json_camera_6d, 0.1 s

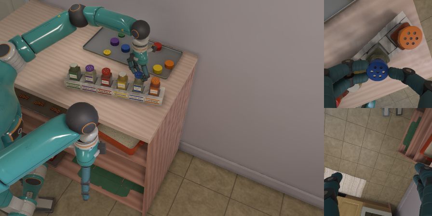R -197 174 882, -8 65 76, 5 -76 65, 126, tips 0 -75 146, 12 74 147, -12 74 147. L -99 -139 1354, -8 65 76, 56 66 -50, 30, tips 0 25 130, 12 -22 130, -12 -23 131. Base. Camera 1947, 8 -65 -76
{"right": {"position": [-0.197, 0.174, 0.882], "rotation": [-0.995, -0.093, -0.027, 0.053, -0.757, 0.651], "gripper": 0.126, "thumb": [0.000, -0.075, 0.146], "index": [0.012, 0.074, 0.147], "middle": [-0.012, 0.074, 0.147]}, "left": {"position": [-0.099, -0.139, 1.354], "rotation": [0.824, -0.382, 0.419, 0.560, 0.659, -0.502], "gripper": 0.030, "thumb": [0.000, 0.025, 0.130], "index": [0.012, -0.022, 0.130], "middle": [-0.012, -0.023, 0.131]}, "base": [0.000, 0.000, 0.000]}

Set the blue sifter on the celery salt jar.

{"right": {"position": [-0.197, 0.174, 0.882], "rotation": [-0.995, -0.093, -0.027, 0.053, -0.757, 0.651], "gripper": 0.126, "thumb": [0.000, -0.075, 0.146], "index": [0.012, 0.074, 0.147], "middle": [-0.012, 0.074, 0.147]}, "left": {"position": [-0.100, -0.130, 1.364], "rotation": [0.825, -0.383, 0.416, 0.559, 0.659, -0.502], "gripper": 0.015, "thumb": [0.000, 0.021, 0.129], "index": [0.012, -0.019, 0.129], "middle": [-0.012, -0.020, 0.130]}, "base": [0.000, 0.000, 0.000]}
